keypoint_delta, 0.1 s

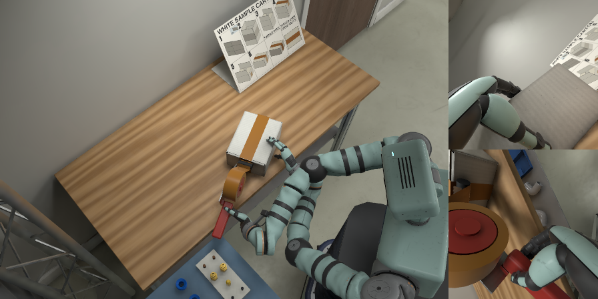R -33 1330 517, -78 -7 62, 15 94 30, 17, tips 7 23 104, 15 54 105, 4 53 105. L 141 1355 769, -61 45 65, 31 89 -33, 79, tips 13 6 105, 17 -85 105, 3 -85 105. Base. Camera 1419, -3 87 49, 100 4 0

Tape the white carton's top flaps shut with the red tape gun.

R499499503502515504498488495t502526490i501479492m500495499 L498505500498490503504517495t500500499i499515502m499513501 B500500500
